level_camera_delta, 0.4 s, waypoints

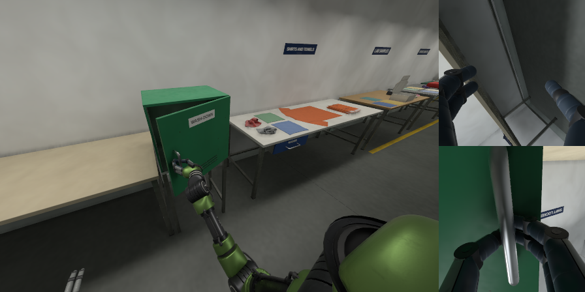R -218 469 594, -78 2 62, -62 0 -78, 0, tips 0 -4 144, 12 5 146, -12 5 146. L -584 804 198, -54 49 68, -9 77 -64, 91, tips 0 54 146, 12 -54 147, -12 -53 147. Base. Head -24 32. Camera 1500, 0 53 85, 100 0 0

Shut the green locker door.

R447500547500514500500t500502499i500498499m500500500 L500500500500500500500t500500500i500501500m500500500 B500500500
